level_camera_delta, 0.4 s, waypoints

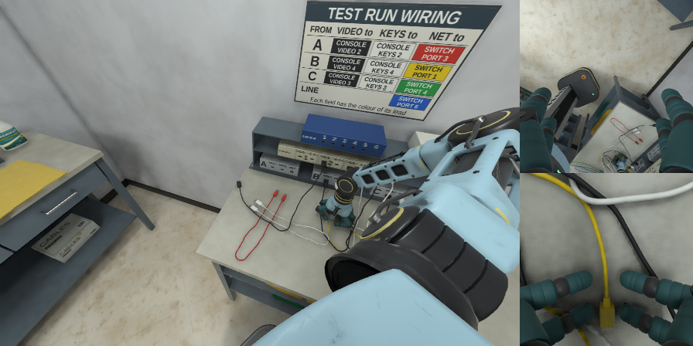R 280 654 392, -2 100 -3, -80 0 60, 23, tips 19 -19 109, 19 20 109, -19 19 109, -19 -19 109. L -494 74 100, 0 100 0, -22 0 97, 112, tips 19 66 131, 19 -66 131, -19 -66 131, -19 66 131. Base. Head -38 45. Camera 647, 0 71 71, 100 0 0

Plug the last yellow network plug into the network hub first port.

R499503500500499500485t500509500i500492500m500493501r500506501 L500500500 B500500500
